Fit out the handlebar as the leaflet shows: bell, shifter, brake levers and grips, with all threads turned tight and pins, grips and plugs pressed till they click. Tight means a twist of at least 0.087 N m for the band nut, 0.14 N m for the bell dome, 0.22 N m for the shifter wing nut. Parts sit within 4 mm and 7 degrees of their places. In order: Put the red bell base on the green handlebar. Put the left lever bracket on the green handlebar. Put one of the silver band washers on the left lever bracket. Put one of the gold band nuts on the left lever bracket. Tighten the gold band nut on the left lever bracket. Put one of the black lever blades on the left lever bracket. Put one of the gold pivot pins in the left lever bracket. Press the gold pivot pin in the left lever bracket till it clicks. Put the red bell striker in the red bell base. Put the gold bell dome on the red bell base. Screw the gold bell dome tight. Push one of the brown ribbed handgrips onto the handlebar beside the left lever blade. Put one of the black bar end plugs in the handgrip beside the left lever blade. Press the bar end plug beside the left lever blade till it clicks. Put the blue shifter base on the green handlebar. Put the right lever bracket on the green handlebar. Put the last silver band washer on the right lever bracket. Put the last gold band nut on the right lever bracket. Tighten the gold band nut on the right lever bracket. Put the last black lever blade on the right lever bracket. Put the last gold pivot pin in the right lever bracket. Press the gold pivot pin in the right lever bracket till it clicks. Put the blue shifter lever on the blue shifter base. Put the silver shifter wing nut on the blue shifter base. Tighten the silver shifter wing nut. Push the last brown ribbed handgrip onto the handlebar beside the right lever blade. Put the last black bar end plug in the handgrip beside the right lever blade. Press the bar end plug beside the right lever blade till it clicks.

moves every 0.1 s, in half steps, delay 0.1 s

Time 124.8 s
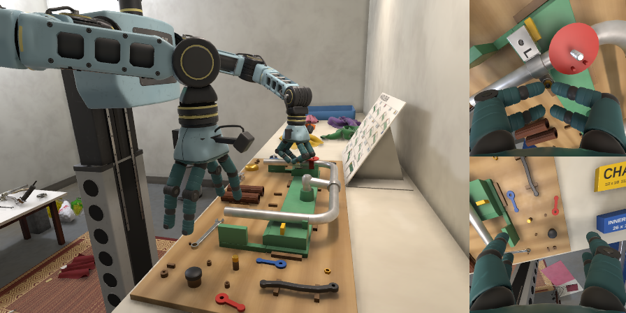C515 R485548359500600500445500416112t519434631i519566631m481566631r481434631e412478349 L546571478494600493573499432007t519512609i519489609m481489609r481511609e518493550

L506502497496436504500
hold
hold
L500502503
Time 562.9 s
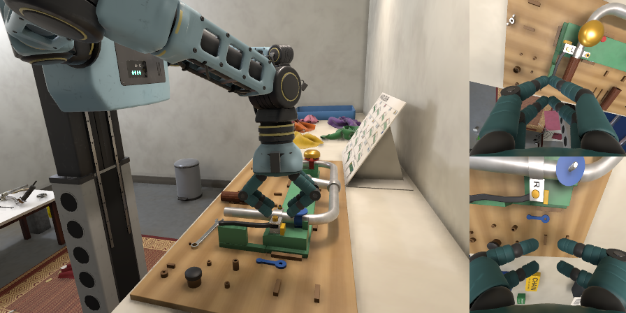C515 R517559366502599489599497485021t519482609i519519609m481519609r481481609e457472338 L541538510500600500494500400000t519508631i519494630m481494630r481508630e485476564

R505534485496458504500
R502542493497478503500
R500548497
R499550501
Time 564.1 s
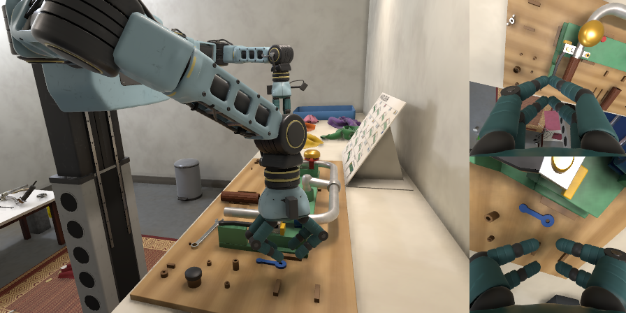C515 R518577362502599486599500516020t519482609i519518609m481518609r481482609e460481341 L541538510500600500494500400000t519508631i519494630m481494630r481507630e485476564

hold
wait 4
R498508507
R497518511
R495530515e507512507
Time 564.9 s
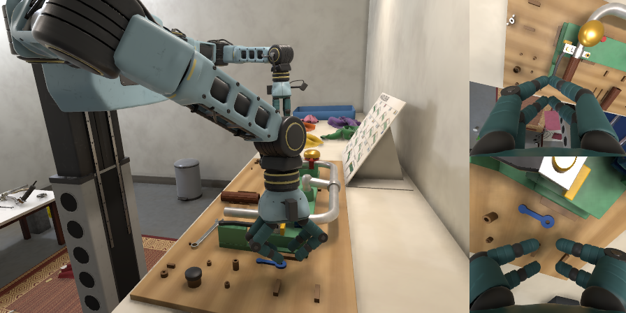C515 R518578362502599486599500516020t519482609i519518609m481518609r481482609e460482341 L541538510500600500494500400000t519508631i519494630m481494630r481507630e485476564

R496538517 Li500504499
R497540514
R498534513
R497526508
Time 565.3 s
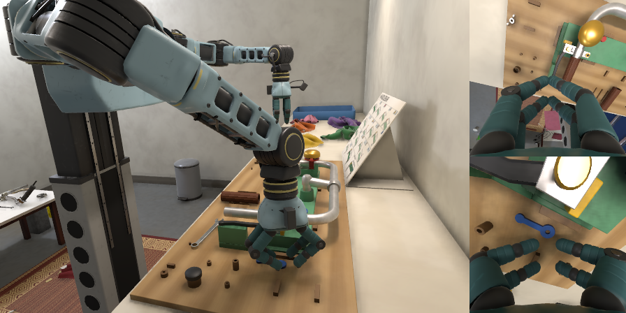C515 R518583364502599486599500516020t519482609i519518609m481518609r481482609e462484343 L541538510500600500494500400000t519508631i519495630m481494630r481507630e485477564

R497518506 Lr500497499
hold
hold
hold
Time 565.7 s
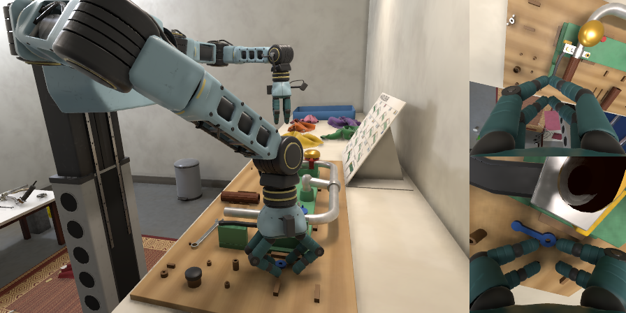C515 R517587365502599486599500516020t519482609i519518609m481518609r481482609e463486344 L541538510500600500494500400000t519508631i519495630m481494630r481508630e485477564

R500502503
Li500503499
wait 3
Rt500504500i500496500m500497500r500503500
Rt500505500i500495500m500495500r500505500
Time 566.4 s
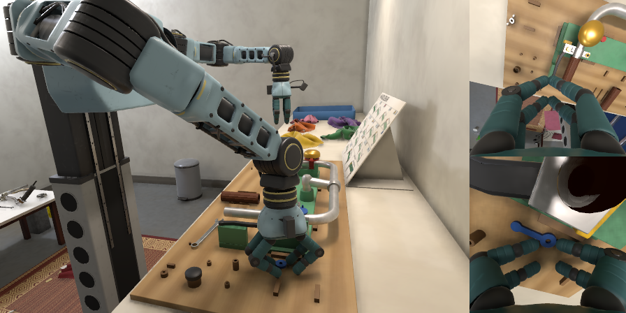C515 R518587365502599487599500516020t519482609i519518609m481518609r481482609e463486345 L541538510500600500494500400000t519508631i519495630m481494630r481508630e485477564

Rt500505500i500495500 Lr500496499
Rt500500499i500500499m500495500r500505500
Ri500501499m500495500r500505500
Rm500495500r500505500
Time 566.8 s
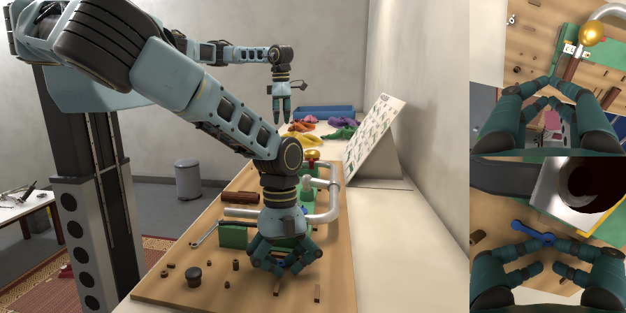C515 R518587365502599487599500516013t519486610i519515610m481513609r481487609e463486344 L541538510500600500494500400000t519508631i519495630m481494630r481507631e485477564

Rm500495500r500505500
Rm500495500r500505500
Rm500495500r500505500
Rt500501500i500498499m500499499r500501499
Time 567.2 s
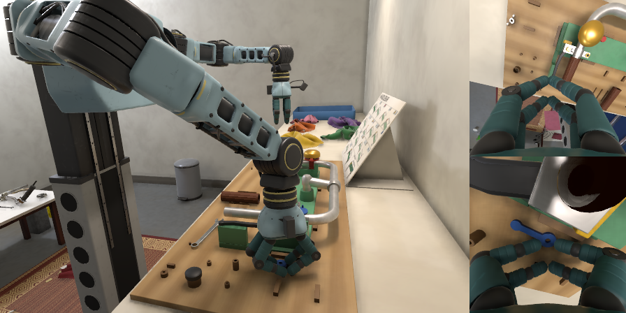C515 R518587365502599487599500516015t519485609i519516609m481508609r481493609e463486344 L541538510500600500494500400000t519508631i519495630m481494630r481507631e485477564

Rt500503499i500495498m500497497r500503497
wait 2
Rt500502499i500496499m500497498r500503498
Rt500503499i500496498m500496498r500504498
Ri500495497m500496497r500504497
Rt500504498i500494497m500495497r500505497
Ri500493496m500494496r500506496
R499500501
R499496501t500505497i500492495m500494495r500506495
R499488501t500504498i500493496m500494496r500506496
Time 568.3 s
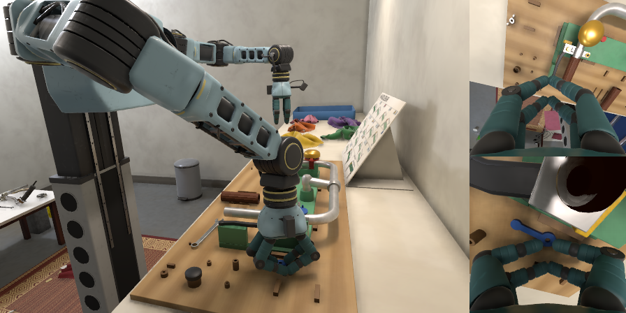C515 R518587365502599487599500516011t519487608i519513608m481506608r481494608e463486344 L541538510500600500494500400000t519508631i519495630m481494630r481507631e485477564

R497482503i500495497m500496497r500504497
R498480504 Lr500497498
R500482503
R500488503m500495497r500505497
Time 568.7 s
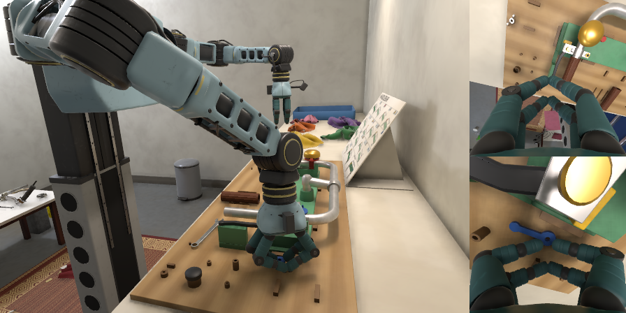C515 R517585365502599486599500516010t519487608i519513608m481506608r481494608e463485344 L541538510500600500494500400000t519508631i519495630m481494630r481507631e485477564

Ri500494497
Ri500494496 Lr500497499
hold
Ri500493496m500494496r500506496
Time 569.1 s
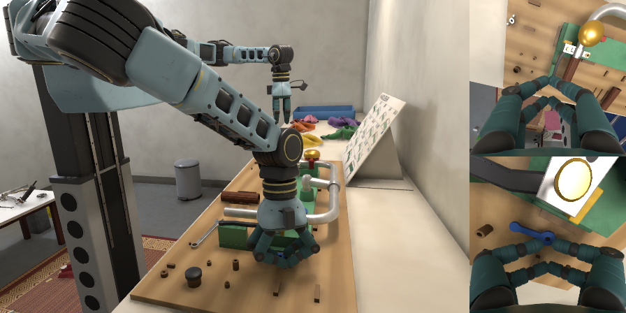C515 R518583365502599487599500516010t519487608i519513608m481506608r481494608e462484343 L541538510500600500494500400000t519508631i519495630m481494630r481507630e485477564

Rt500504498
hold
Ri500493495
Rt500505497
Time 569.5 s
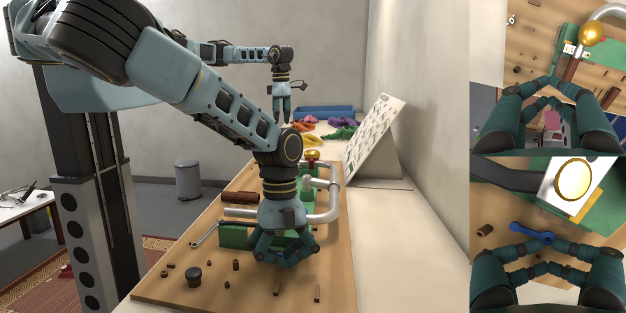C515 R518583365502599486599500516010t519487609i519513609m481506608r481494608e462484343 L541538510500600500494500400000t519508631i519495630m481494630r481508630e485477564

hold
Ri500492495m500493496
Rm500493495r500507495
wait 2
R500492506500504500500
R500480508501512499500 Lr500496499
R499462514501522499500
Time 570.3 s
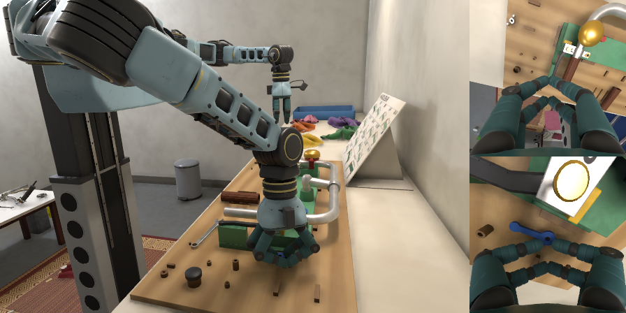C515 R518582365502599487599500515010t519487609i519513609m481505608r481494608e462484343 L541538510500600500494500400000t519508631i519495630m481494630r481508630e485477564

R501446518501534499500
R500432524501542499500
R502424528501548499500
R501422531501552499500
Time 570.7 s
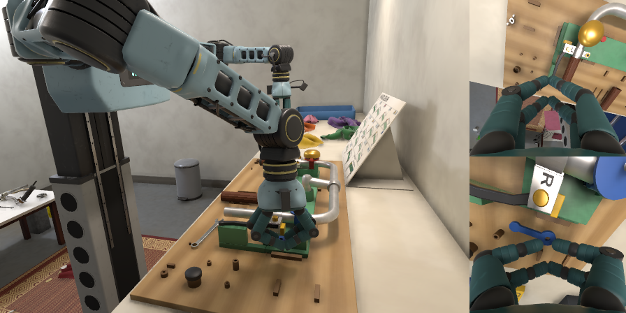C515 R518574367501599487600499496010t519487609i519513609m481505608r481494608e462480342 L541538510500600500494500400000t519508631i519495630m481494630r481507631e485477564

R503426533503556497500
R503442536501566499500
R502458541501576499500
R504476545501586499500e518494514
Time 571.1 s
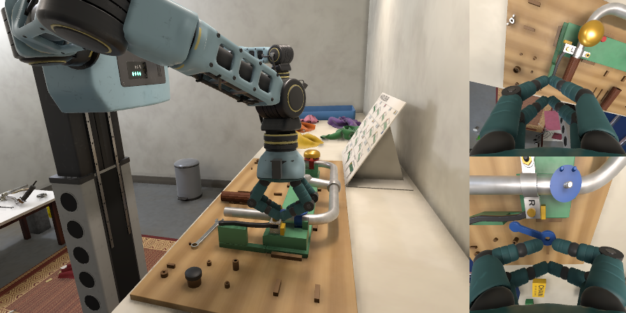C515 R518563372498599489594498465010t519487609i519513609m481505608r481494608e462475342 L541538510500600500494500400000t519508631i519495630m481494630r481507631e485477564

R505488550501592499500e519498518
R503496551499596499500
R505502553497598500500
R503504551497596500500
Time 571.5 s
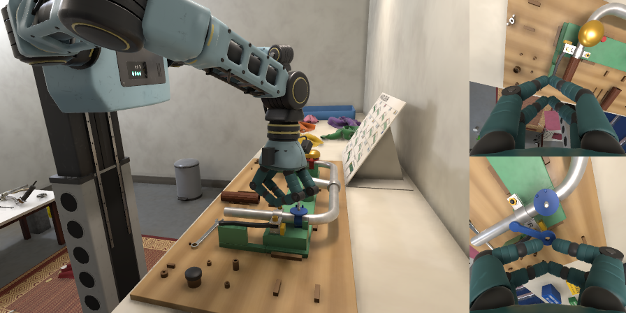C515 R519561380494599491565498424010t519487609i519513609m481505608r481494608e465475345 L541538510500600500494500400000t519508631i519495630m481494630r481507631e485477564

R504506548497590500500
R501506540497572500500
R501504531497554500500
hold
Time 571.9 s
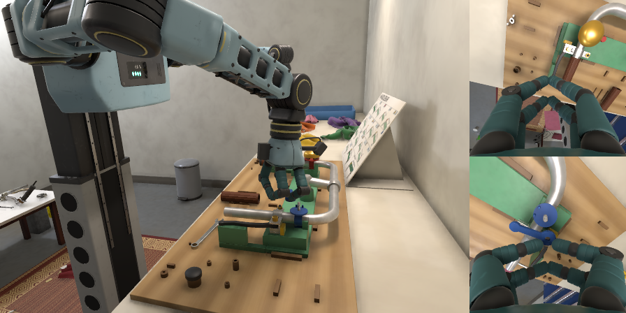C515 R519561387490599494524496403010t519487609i519513609m481505608r481494608e469476349 L541538510500600500494500400000t519508631i519495630m481494630r481507631e485477564

R501502510500516500500
R500502506 Lr500497498
hold
hold
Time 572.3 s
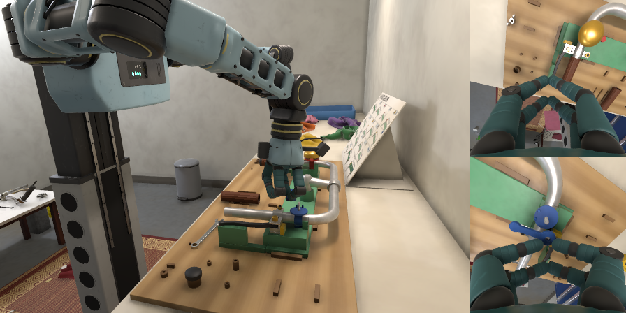C515 R520561388489599495514496401010t519487609i519513609m481505608r481494608e470477351 L541538510500600500494500400000t519508631i519495630m481494630r481507630e485477564

Lr500497499
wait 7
R500502503
R506502503499502499500
R510504505
R515504505499504499500
R518506505
R517508506499502499500
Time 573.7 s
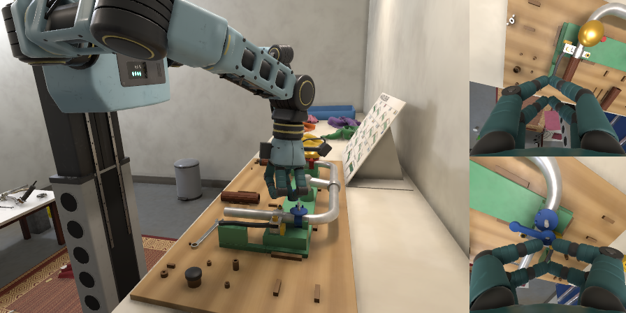C515 R521562388490599494513496401010t519487609i519513609m481505608r481494608e470477352 L541538510500600500494500400000t519508631i519495630m481494630r481508630e485477564

R514508506499502499500
R510508505i500492494 Lr500496499
R506508503
R500510503
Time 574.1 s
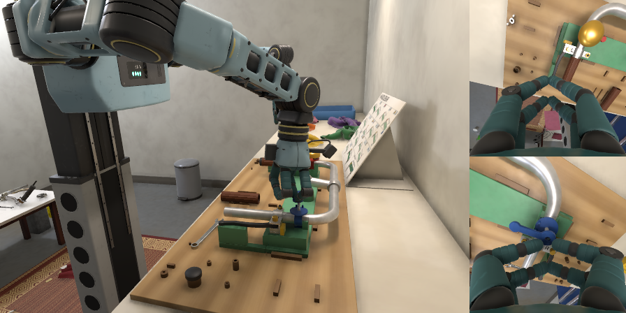C515 R524563389490599494511495401010t519487609i519513609m481505608r481494608e472478354 L541538510500600500494500400000t519508631i519495630m481494630r481507630e485477564

R500510503
R499512501
R500512503
R497514503
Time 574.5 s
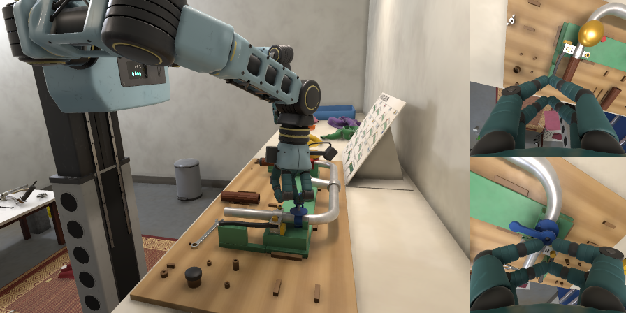C515 R524564389490599494511495401010t519487609i519513609m481505608r481494608e472479354 L541538510500600500494500400000t519508631i519495630m481494630r481507631e485477564

R498514504
R499514501
R500512503
hold
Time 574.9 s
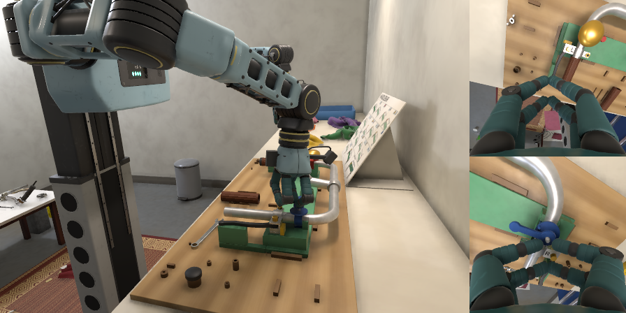C515 R524566389490599494511495401010t519487609i519513609m481505608r481494608e472480354 L541538510500600500494500400000t519508631i519495630m481494630r481507631e485477564

hold
R499502501
R499502501
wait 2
Lr500497498
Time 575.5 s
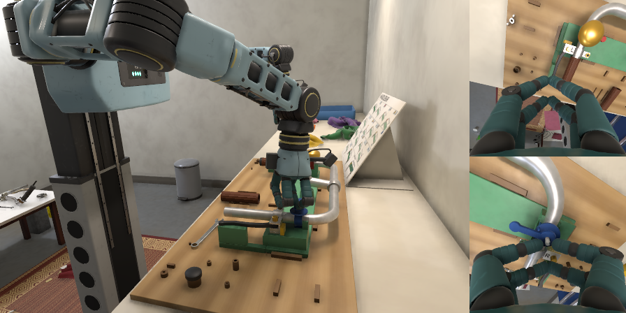C515 R524567389490599494511495401010t519487609i519513609m481505608r481494608e472481355 L541538510500600500494500400000t519508631i519495630m481494630r481507630e485477564

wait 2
Rt500502499i500496497m500497498r500504498
Rt500501500i500501500m500501500r500501500
Rt500498500i500502500m500502500r500498500
Rt500496500i500504500m500504500r500496500
Ri500502500m500506499r500493499
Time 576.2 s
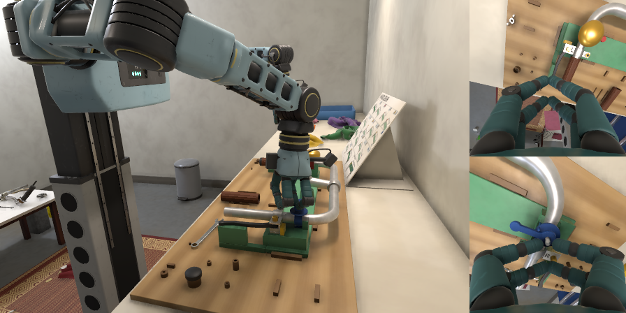C515 R524567389490599494511495401011t519487609i519514609m481507609r481494609e472481355 L541538510500600500494500400000t519508631i519495630m481494630r481507630e485477564

Rt500499500m500507500r500492500
Rt500501500
hold
Rr500499500
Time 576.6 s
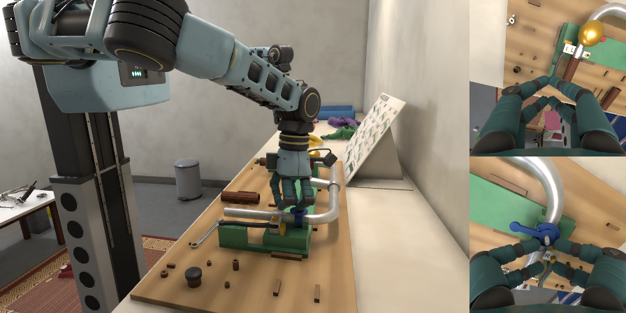C515 R524567389490599494511495401016t519484609i519516609m481514609r481486609e472481355 L541538510500600500494500400000t519508631i519495630m481494630r481507630e485477564

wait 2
R498492504
R498482504
R500468503
R499458501
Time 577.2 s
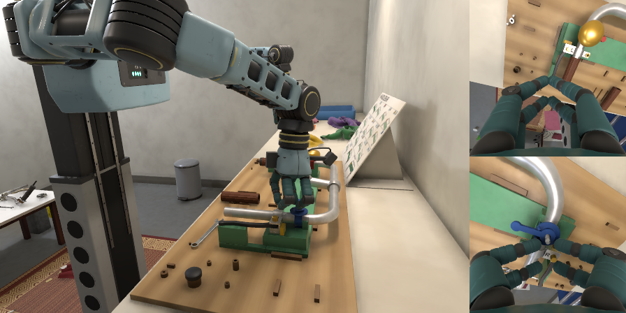C515 R524566389490599494511495401015t519485609i519516609m481515609r481485609e472480354 L541538510500600500494500400000t519508631i519495630m481494630r481507630e485477564

R499458501
R498464504
R500476503
hold
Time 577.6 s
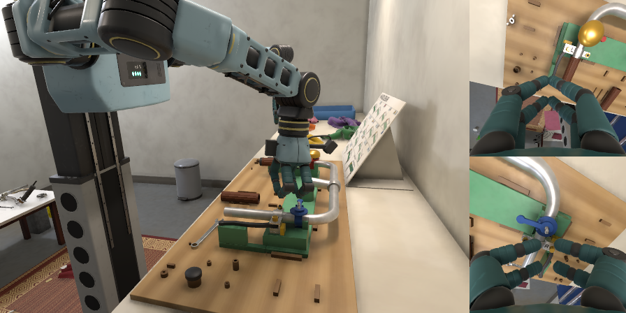C515 R524560389490599494511495401015t519485609i519516609m481515609r481485609e471477353 L541538510500600500494500400000t519508631i519495630m481494630r481507630e485477564

hold
hold
hold
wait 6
R488498490499504499500 L508512512500504500500t500499499i500501499m500502499r500498499
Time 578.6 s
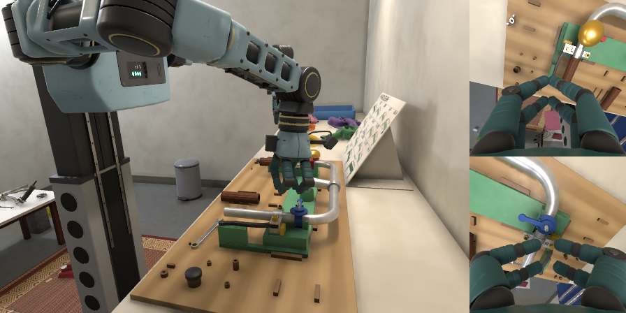C515 R524558389490599494511495401015t519485609i519516609m481515609r481485609e471476353 L541538510500600500494500400000t519508631i519495630m481494630r481507630e485477564

R474496472499510499500e472486461 L519524523500510500500t500503500i500496500m500497500r500502500
R452490444499522496500e448478437 L536544540500522500500t500507501i500491501m500492501r500506501
R431486419500530494500 L554562556500530500500t500508501i500490501m500491501r500507501
R415482399502538493500 L569578570499538499500
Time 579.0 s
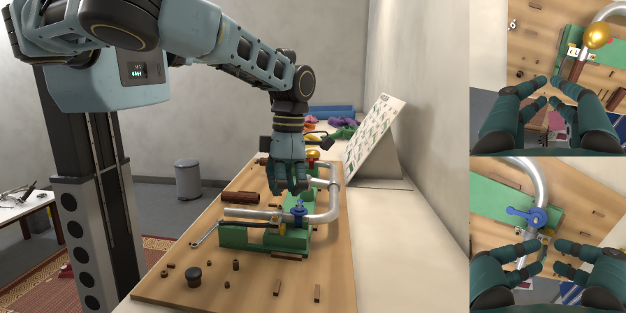C515 R519557383491599494504494400015t519485609i519516609m481515609r481485609e468474349 L544542513499600500487500401007t519512631i519489631m481490631r481511631e486477564

R406480388502542493500 L580588579499544499500t500502500
R400478382502546493500 L584592583500546497500
R399476381500546494500 L585594587500548497500
R398478379500546494500 L583592584500546497500
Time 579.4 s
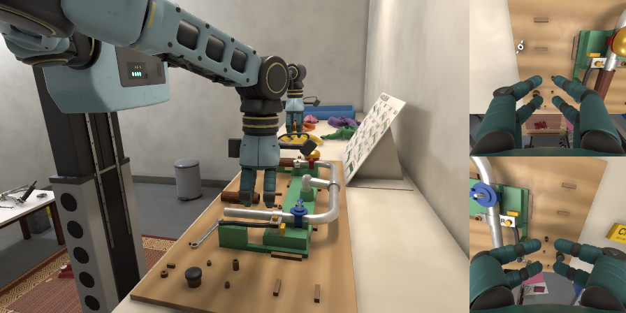C515 R506554365495600497481496402015t519485609i519516609m481515609r481485609e450471333 L557555525499600500465499406016t519516631i519484631m481485631r481515631e490481561

R398478379502546496500 L576586580500544497500t500499500i500501500
R399480384502546496500 L562570565502536496500
R406480391502542496500 L545554549502526496500
R422484412503534497500 L527532530
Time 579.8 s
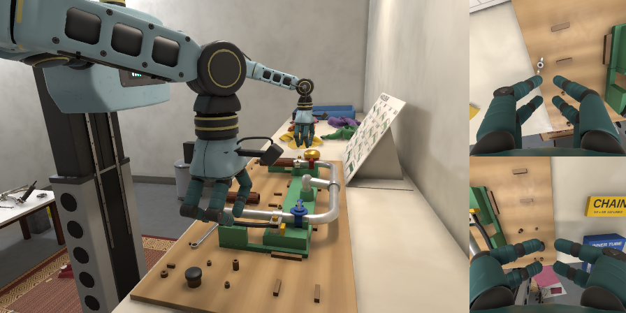C515 R490550346499600499458498409015t519485609i519516609m481515609r481485609e425472324 L568568536499600499445499417015t519515631i519485631m481485631r481515631e498487553

R442488434501526499500 L513518518
R465494462500516500500
R482498481 L504506504
hold
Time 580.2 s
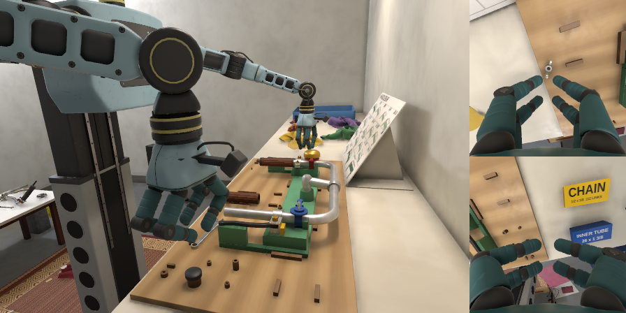C515 R482548335500600500445500416015t519485609i519516609m481515609r481485609e409475324 L571570539500600500441500419014t519515631i519485631m481485631r481515631e500489550

hold
hold
R497500503
hold
hold
L501504504
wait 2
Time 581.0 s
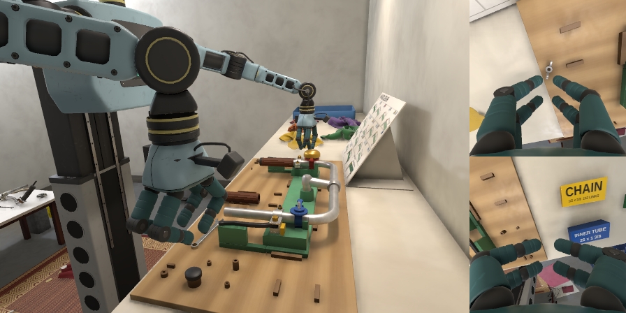C515 R481548334500600500445500417015t519485609i519516609m481515609r481485609e408475324 L571571539500600500441500419014t519515631i519485631m481485631r481515631e500489550

hold
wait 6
L504508499500508500500
L509514495500516500500
L515526489500526500500
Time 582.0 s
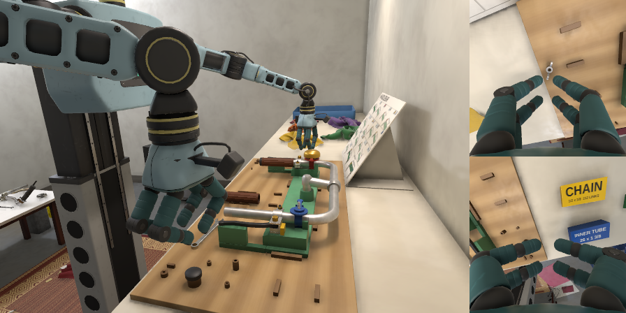C515 R481548334500600500445500417015t519485609i519516609m481515609r481485609e408475324 L571571539500600500440500420014t519515631i519485631m481485631r481515631e500489550

L518536487500532500500
L516542485500532500500
L513542488500528500500
L510538493499518499500
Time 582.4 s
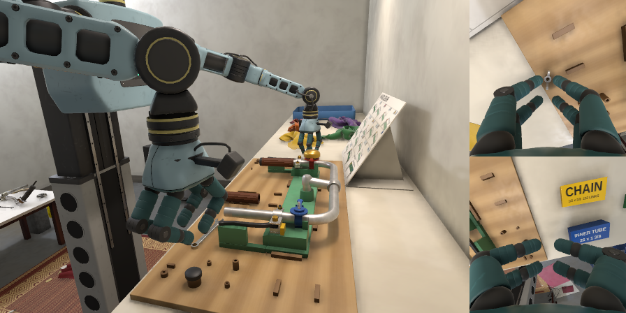C515 R481548334500600500445500417015t519485609i519516609m481515609r481485609e408475324 L574576536500600500428500431014t519515631i519485631m481485631r481515631e503492546

L506534497
L503526500
L501520501500502500500
hold
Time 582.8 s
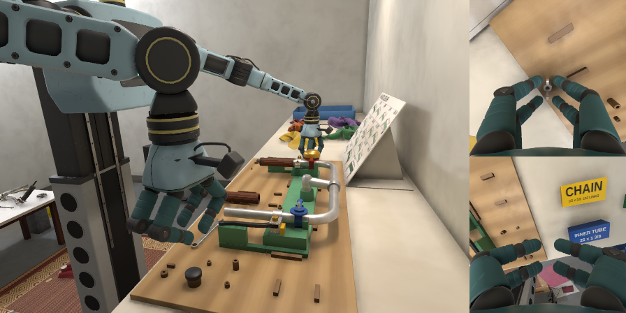C515 R481548334500600500445500417015t519485609i519516609m481515609r481485609e408475324 L575581535500600500424500435014t519515631i519485631m481485631r481515631e505495542

hold
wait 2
Lt500494500i500505500m500505500r500494500
hold
Lt500494500i500505500m500505500
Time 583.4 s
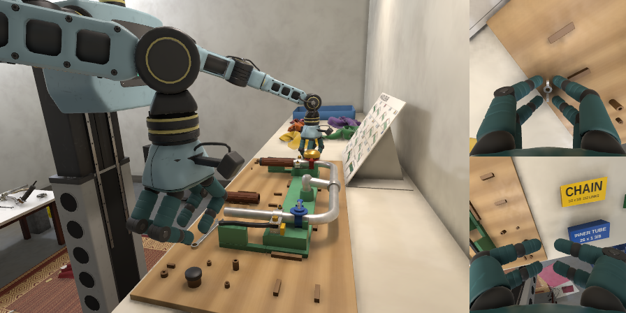C515 R481548334500600500445500417015t519485609i519516609m481515609r481485609e408475324 L575582535500600500423500436012t519514632i519486631m481485631r481514631e505496541

Lt500494500i500505500m500505500r500494500
Lt500495500i500505500m500505500r500494500
Lt500499500i500501500m500505500r500497500
Lt500493497i500510496m500509496r500491496
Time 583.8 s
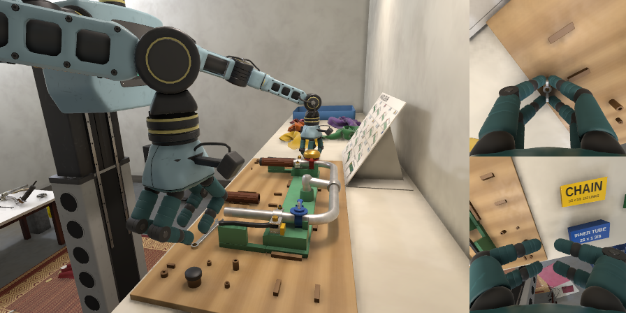C515 R481548334500600500445500417015t519485609i519516609m481515609r481485609e408475324 L575581535500600500423500436001t519507632i519490632m481491632r481508632e505496541

Lt500488493i500518490m500517490r500483490
Lt500483490i500525485m500524485r500476485
Lt500484491m500523486
Lt500485492
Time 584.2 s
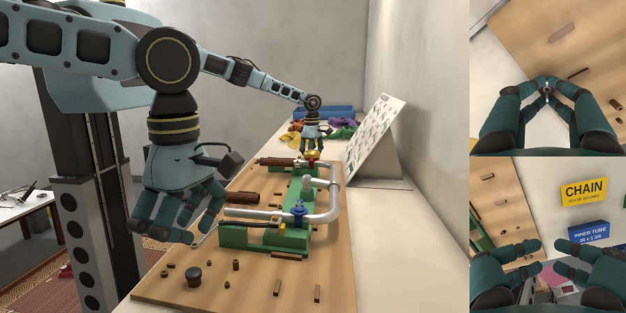C515 R481548334500600500445500417015t519485609i519516609m481515609r481485609e408475324 L575582535500600500423500436000t519506631i519492631m481492631r481506631e505496541

Li500523487m500522487
L500500503
L500494503
L500482503
L503468503
L503448503
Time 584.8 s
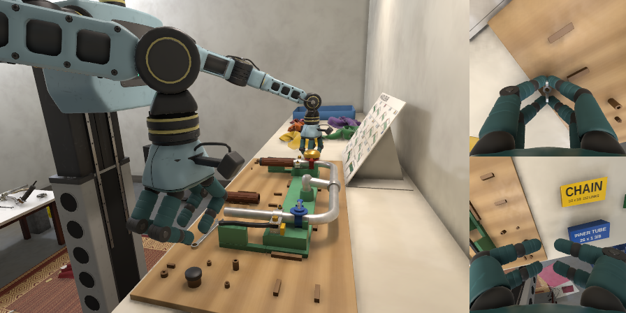C515 R481548334500600500445500417015t519485609i519516609m481515609r481485609e408475324 L575580535500600500423500436000t519506631i519492631m481492631r481506631e505495542

L501430501
L500410503
L500398503
L500392503
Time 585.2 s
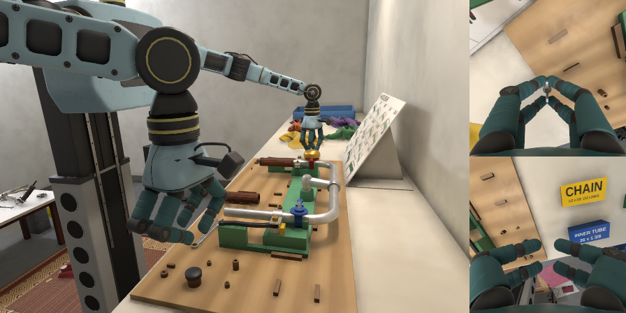C515 R481548334500600500445500417015t519485609i519516609m481515609r481485609e408475324 L575570535500600500423500436000t519506631i519492631m481492631r481506631e503490546

L500396503
L500414503
L500436503
L500462503
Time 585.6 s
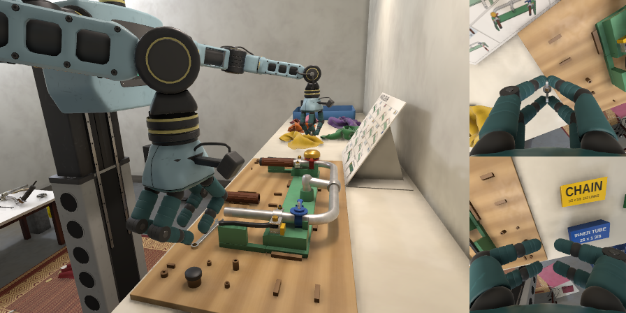C515 R481548334500600500445500417015t519485609i519516609m481515609r481485609e408475324 L575554535500600500423500436000t519506631i519492631m481492631r481506631e501484551

hold
hold
hold
hold
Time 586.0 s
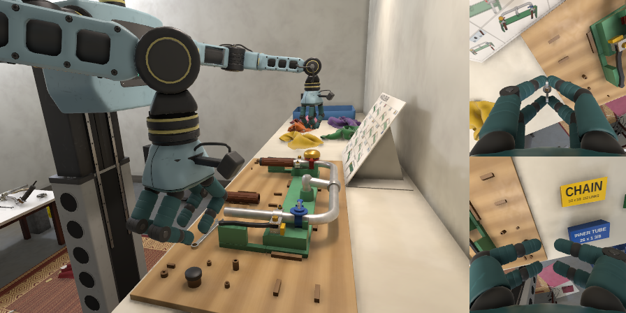C515 R481548334500600500445500417015t519485609i519516609m481515609r481485609e408475324 L575549535500600500423500436000t519506631i519492631m481492631r481506631e501483551

B500499500
B500491500
B500480500
B500473500
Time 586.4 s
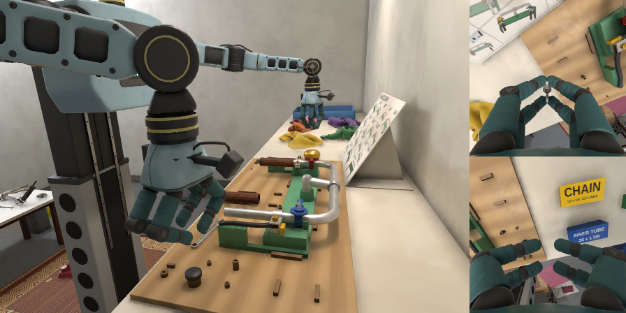C515 R481548333500600499445499417015t519485609i519516609m481515609r481485609e408475322 L574549534500600499423499436000t519506631i519492631m481492631r481506631e500483550

B499476500
hold
hold
hold
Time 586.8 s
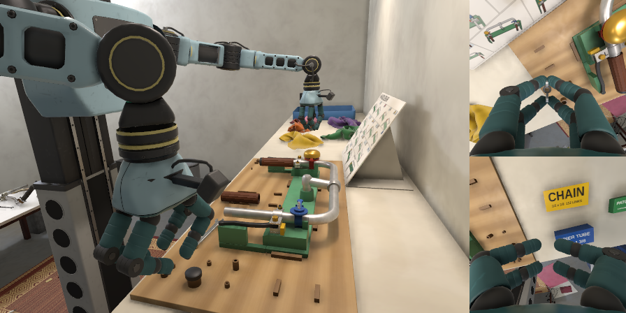C515 R477549323500600501445501417015t519485609i519516609m481515609r481485609e404475314 L571548524500600501423501436000t519506631i519492631m481492631r481506631e497483541

hold
hold
hold
hold
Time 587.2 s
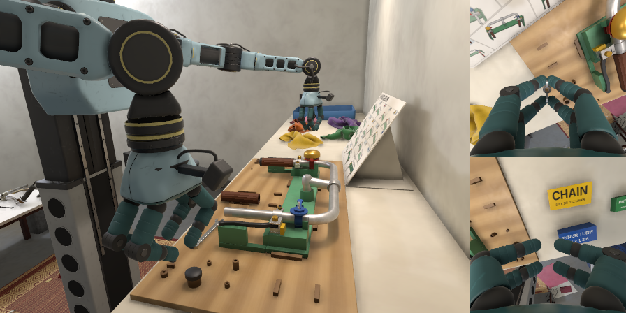C515 R478548325500600500445500417015t519485609i519516609m481515609r481485609e405475314 L572549526500600500423500436000t519506631i519492631m481492631r481506631e497483542

hold
hold
hold
hold
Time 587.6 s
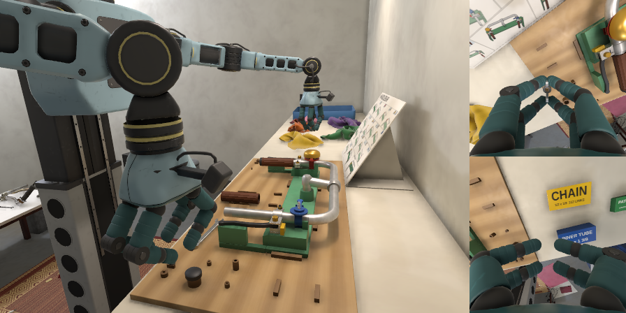C515 R478548325500600500445500417015t519485609i519516609m481515609r481485609e405475314 L572549526500600500423500436000t519506631i519492631m481492631r481506631e497483542

hold
Lt500486493i500524486m500523487
hold
L497502494500492500500
